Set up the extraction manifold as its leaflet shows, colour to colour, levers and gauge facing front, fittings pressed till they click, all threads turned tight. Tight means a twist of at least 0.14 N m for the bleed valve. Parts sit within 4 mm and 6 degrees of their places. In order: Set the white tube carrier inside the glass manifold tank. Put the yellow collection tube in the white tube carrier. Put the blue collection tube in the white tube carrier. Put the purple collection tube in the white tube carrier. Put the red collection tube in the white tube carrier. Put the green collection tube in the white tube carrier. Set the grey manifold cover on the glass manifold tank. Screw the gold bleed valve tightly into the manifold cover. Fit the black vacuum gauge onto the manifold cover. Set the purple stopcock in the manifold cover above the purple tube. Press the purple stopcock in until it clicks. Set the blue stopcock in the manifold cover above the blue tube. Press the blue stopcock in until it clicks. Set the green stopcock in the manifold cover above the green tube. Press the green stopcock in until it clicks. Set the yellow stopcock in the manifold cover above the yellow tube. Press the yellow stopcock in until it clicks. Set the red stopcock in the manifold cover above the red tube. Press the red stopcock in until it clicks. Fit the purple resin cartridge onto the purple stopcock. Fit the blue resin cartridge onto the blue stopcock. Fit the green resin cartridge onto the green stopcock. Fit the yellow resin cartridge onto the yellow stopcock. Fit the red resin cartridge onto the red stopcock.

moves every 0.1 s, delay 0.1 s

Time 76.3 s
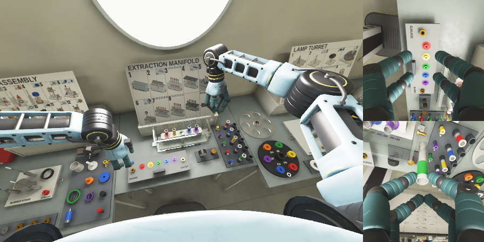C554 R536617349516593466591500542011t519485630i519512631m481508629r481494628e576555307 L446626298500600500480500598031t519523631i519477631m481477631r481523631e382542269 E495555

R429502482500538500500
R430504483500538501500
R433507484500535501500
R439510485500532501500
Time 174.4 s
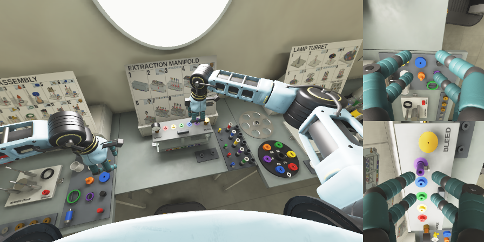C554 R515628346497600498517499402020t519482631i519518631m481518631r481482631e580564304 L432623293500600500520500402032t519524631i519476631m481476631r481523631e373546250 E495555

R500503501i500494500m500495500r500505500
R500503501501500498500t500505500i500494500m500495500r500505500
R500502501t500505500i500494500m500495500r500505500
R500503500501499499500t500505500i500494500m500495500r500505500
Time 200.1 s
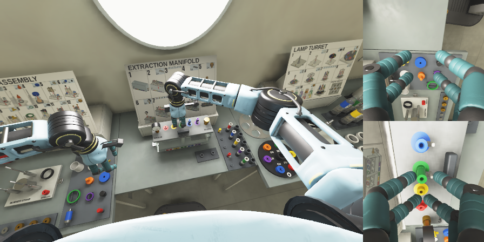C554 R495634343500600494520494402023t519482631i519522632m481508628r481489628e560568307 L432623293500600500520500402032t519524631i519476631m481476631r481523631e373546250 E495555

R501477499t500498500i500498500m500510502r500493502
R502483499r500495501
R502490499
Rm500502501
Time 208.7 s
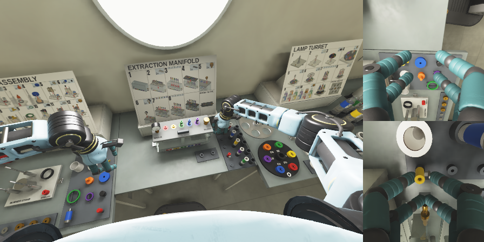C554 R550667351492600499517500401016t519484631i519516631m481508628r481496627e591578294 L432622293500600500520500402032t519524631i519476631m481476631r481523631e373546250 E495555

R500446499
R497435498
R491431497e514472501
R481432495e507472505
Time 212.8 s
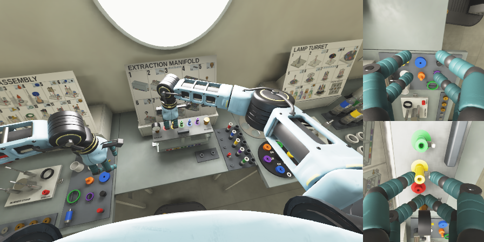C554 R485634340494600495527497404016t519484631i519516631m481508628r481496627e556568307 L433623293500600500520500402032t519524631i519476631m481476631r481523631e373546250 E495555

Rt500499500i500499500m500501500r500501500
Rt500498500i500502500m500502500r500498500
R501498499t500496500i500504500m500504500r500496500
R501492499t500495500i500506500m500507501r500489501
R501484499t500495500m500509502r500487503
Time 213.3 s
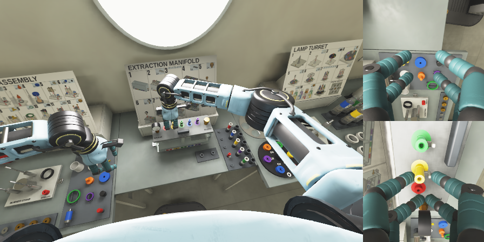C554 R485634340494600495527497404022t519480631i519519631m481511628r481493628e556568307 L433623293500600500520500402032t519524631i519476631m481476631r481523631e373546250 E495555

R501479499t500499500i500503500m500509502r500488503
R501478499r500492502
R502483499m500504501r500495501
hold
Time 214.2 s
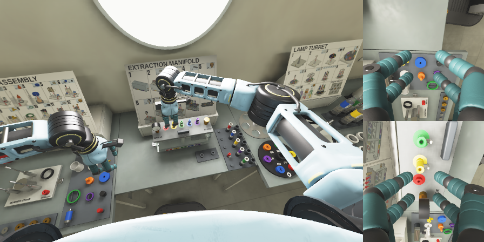C554 R485627340494600495527497404028t519478631i519523631m481522631r481478631e557565308 L433623293500600500520500402032t519524631i519476631m481476631r481523631e373546250 E495555

R500503500502503498500t500505500i500494500m500495500r500504500
R500503501502504498500t500505500i500494500m500495500r500504500
R501503501502504497500t500505500i500494500m500495500r500504500
R501503501503504497500t500505500i500494500m500495500r500504500
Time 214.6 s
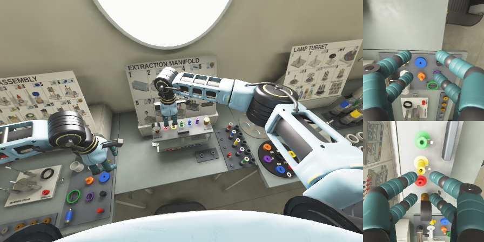C554 R485628341496600497523498403014t519485631i519515631m481516631r481483631e556565308 L433623293500600500520500402032t519524631i519476631m481476631r481523631e373546250 E495555

R501503501503504497500t500505500i500494499m500495500r500504500
R500504501502504497500t500505500i500494499m500495500r500504500
R500507501t500505500i500494500m500495500r500504500
R501511500501501499500t500505500m500495500r500504500
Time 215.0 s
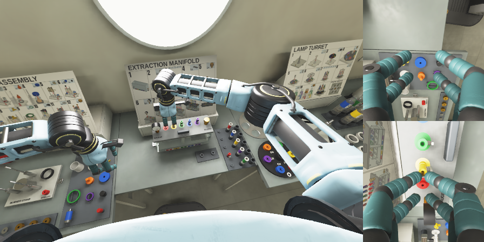C554 R485629342499600499519500402001t519491631i519508631m481510631r481488631e554565308 L433623293500600500520500402032t519524631i519476631m481476631r481523631e373546250 E495555

R501514499t500504500i500497500m500495500r500504500
R501514499r500504500
R502514499r500504501
Rt500501500i500499500r500503500
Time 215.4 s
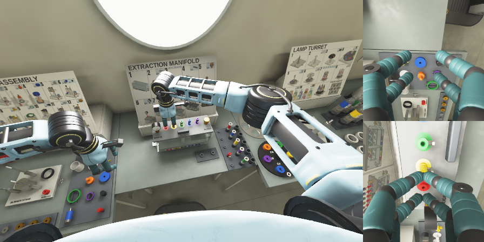C554 R485631343500600501519501402000t519494631i519507631m481506631r481491631e553566309 L433623294500600500520500402032t519524631i519476631m481476631r481523631e373546251 E495555

Rt500515492i500478488m500478487r500521488
Rt500528482i500462470m500461468r500537470
Rt500535471i500454452m500454450r500545452
Rm500455451r500544454
R502510499t500534472i500454453m500456452r500543455
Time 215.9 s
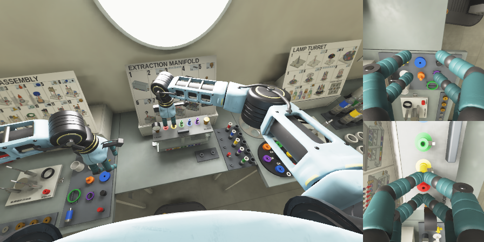C554 R485631343501600501519501402000t519495630i519506630m481504631r481495630e552566309 L432623294500600500520500402032t519524631i519476631m481476631r481523631e373546252 E495555

R502503499t500524483i500464470m500465469r500534471
R503494499t500502496i500491492m500493492r500507493
R505486498t500484500i500515500m500517500r500485500
R510480496t500482501i500519501m500519501r500482501
R523481490500501501500i500518503
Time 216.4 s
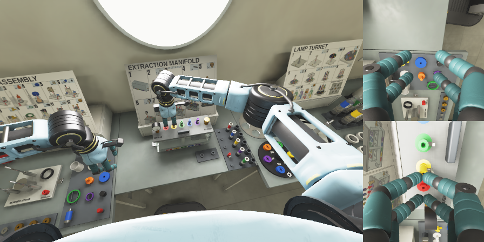C554 R485630342501600500519500402006t519487629i519510629m481510629r481490629e553565307 L433623293500600500520500402032t519524631i519476631m481476631r481523631e373546250 E495555

R538488484t500494501
R552498480i500504501
R561506477i500501500
R565512475
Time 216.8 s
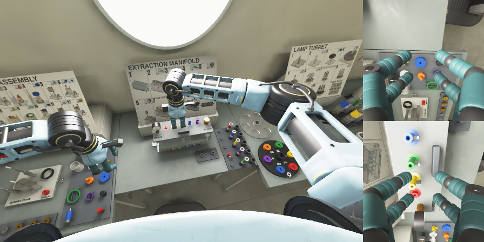C554 R496626338500600501518501402030t519477631i519523631m481522631r481477631e565564308 L433622293500600500520500402032t519524631i519476631m481476631r481523631e373546250 E495555

R566515474m500501500
R567519473
R566521473
R566524473499501499500
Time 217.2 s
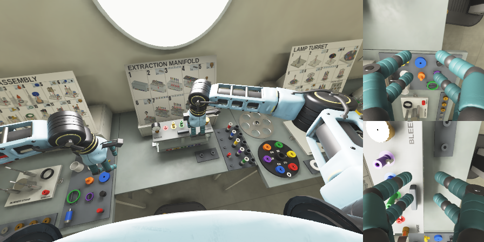C554 R516631330499600501518501402030t519477631i519523631m481523631r481477631e585565302 L432622293500600500520500402032t519524631i519476631m481476631r481523631e373546250 E495555

R565526474
R564528475
R562530475
R559534476
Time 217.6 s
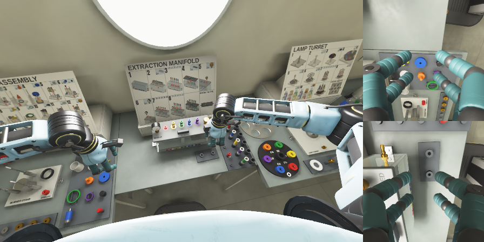C554 R536639322500600500517501401030t519477631i519523631m481523631r481477631e601565291 L432622293500600500520500402032t519524631i519476631m481476631r481523631e373546250 E495555

R555537477
R545539482500500500500e520499474
R534538486
R520531491
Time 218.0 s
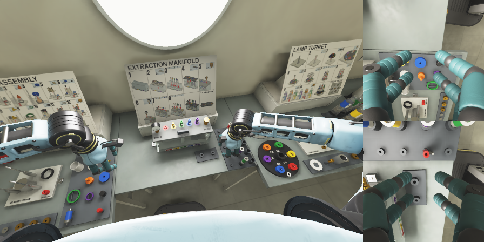C554 R552651316500600500517500401030t519477631i519523631m481523631r481476631e611565280 L432622293500600500520500402032t519524631i519476631m481476631r481523631e372546250 E495555

R510523495
hold
R501506499
hold
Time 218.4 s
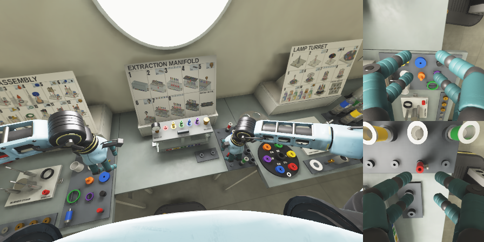C554 R556658314500600500517500401030t519477631i519523631m481523631r481476631e612566277 L432623293500600500520500402032t519524631i519476631m481476631r481523631e373546250 E495555

hold
R500500499
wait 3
R499500499
hold
R499500499
hold
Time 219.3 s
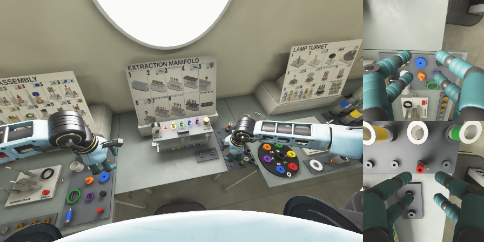C554 R556659314500600500517500401030t519477631i519523631m481523631r481476631e612567278 L432623293500600500520500402032t519524631i519476631m481476631r481523631e373546250 E495555

hold
R500505499
R500511500
R500518500
R500522499
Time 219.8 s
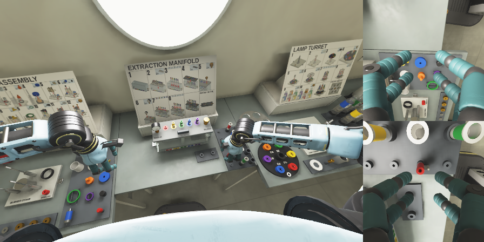C554 R555661315500600500517500401030t519477631i519523631m481523631r481476631e612567278 L432623293500600500520500402032t519524631i519476631m481476631r481523631e373546250 E495555

R500521499
R500516499
R500510499
hold
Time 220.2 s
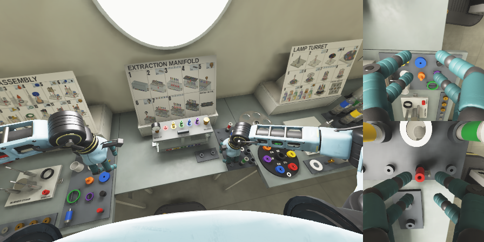C554 R555667314500600500517500401030t519477631i519523631m481523631r481476631e610570279 L432623293500600500520500402032t519524631i519476631m481476631r481523631e373546250 E495555

hold
hold
R500500499500501500500
hold
hold
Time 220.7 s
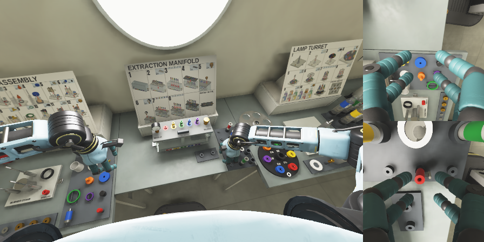C554 R555668315500600500517500401030t519477631i519523631m481523631r481476631e609571279 L432623293500600500520500402032t519524631i519476631m481476631r481523631e373546250 E495555

R500499499t500505500i500494500m500495500r500505500
Rt500502500i500498500m500498500r500501500
Rt500505499i500492498m500492498r500508498
Rt500504500i500495500m500496500r500504500
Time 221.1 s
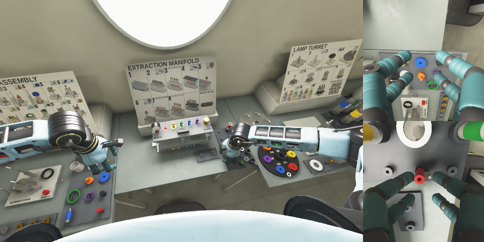C554 R555668315500600500516500401024t519480631i519520631m481521631r481479631e609571279 L432623293500600500520500402032t519524631i519476631m481476631r481523631e373546250 E495555

Rm500496500
Rt500498501i500502501m500497501r500502501
Rt500498500m500497501r500503501
Rm500497501r500504501
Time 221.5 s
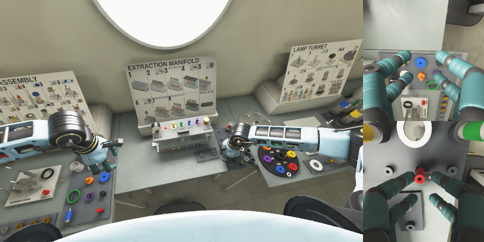C554 R555668315500600500516500401021t519481631i519518631m481516631r481483631e609571279 L432623293500600500520500402032t519524631i519476631m481476631r481523631e373546250 E495555

Rt500504499i500494499m500497499r500503499
Rt500509498i500486496m500490496r500509496
Rt500504500i500495500m500499500r500501500
Rt500502499i500495498m500496499r500504499
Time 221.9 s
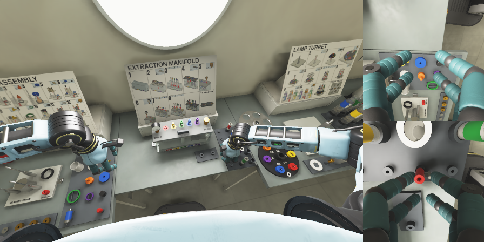C554 R555668315500600500516500401017t519483631i519516631m481510629r481489629e609571279 L432623293500600500520500402032t519524631i519476631m481476631r481523631e373546250 E495555

Rt500507497i500488495m500491497r500509497
Rt500512495i500480491m500484492r500517492
Ri500482492r500514493
Rt500512496i500481492m500488494r500512494
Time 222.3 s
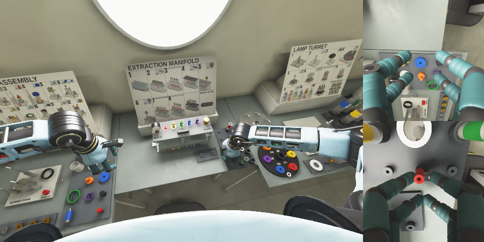C554 R555668315500600500516500401016t519483630i519515631m481505628r481494628e609571279 L432623293500600500520500402032t519524631i519476631m481476631r481523631e373546250 E495555

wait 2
R500492499
R498482500
R489470503
R478462506
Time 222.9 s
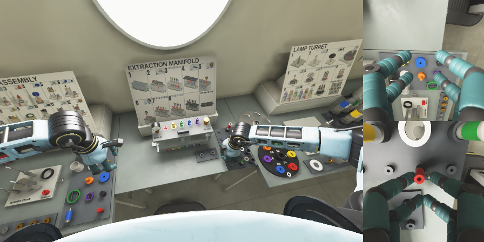C554 R555666314500600500516500401016t519483630i519516631m481505628r481494628e610570279 L432623293500600500520500402032t519524631i519476631m481476631r481523631e373546250 E495555

R465457509500499500500
R455455513e481494526
R448456515e473496532
R444457516e467496535
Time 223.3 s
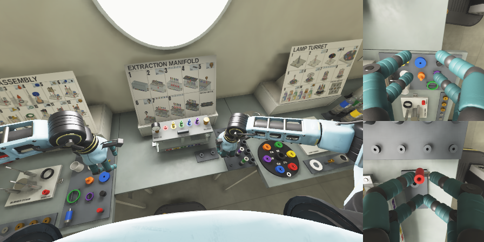C554 R546653317500600500516500401016t519483630i519516631m481505628r481494628e608568283 L432623293500600500520500402032t519524631i519476631m481476631r481523631e373546250 E495555

R441460516e461497536
R440462516
R439464516
R438465517
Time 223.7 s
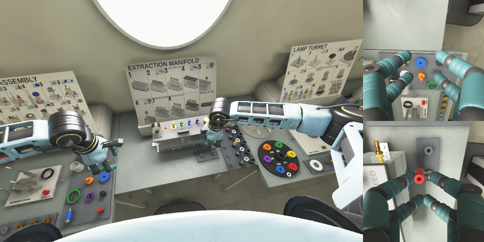C554 R531642322500600500517500401016t519483630i519516631m481505628r481494628e597567294 L432623293500600500520500402032t519524631i519476631m481476631r481523631e373546250 E495555

R437466517500499500500
R436468517
R436469517
R436471517
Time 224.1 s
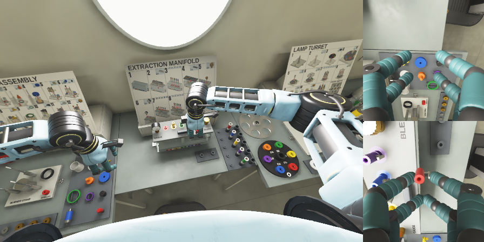C554 R509630329501600500517499402016t519483630i519516631m481505628r481494628e581566304 L432623293500600500520500402032t519524631i519476631m481476631r481523631e373546250 E495555

R435473518
R436476517
R442483516501499501500
R450490513
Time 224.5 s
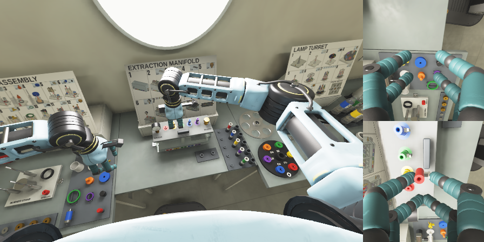C554 R489622335501600499518499402016t519483630i519516631m481505628r481494628e561563308 L432623293500600500520500402032t519524631i519476631m481476631r481523631e373546250 E495555

R465498509
R480504505
R492505503
R498504501
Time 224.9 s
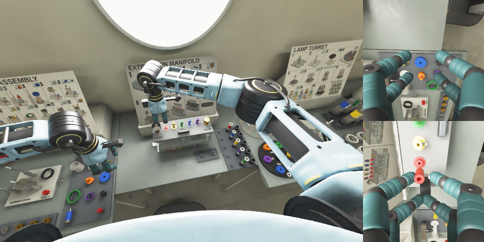C554 R476620338501600499518499402016t519483630i519516631m481505628r481494628e547561308 L433623293500600500520500402032t519524631i519476631m481476631r481523631e373546250 E495555

hold
hold
hold
hold
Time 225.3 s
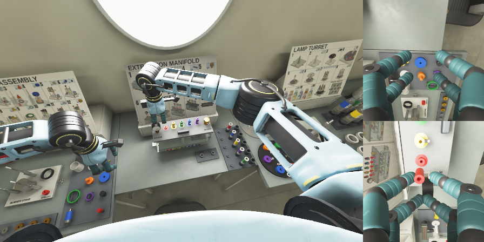C554 R475621339500600500518500402016t519483630i519516631m481505628r481494628e545562308 L433623293500600500520500402032t519524631i519476631m481476631r481523631e373546250 E495555

hold
R502499499
R503499499
hold
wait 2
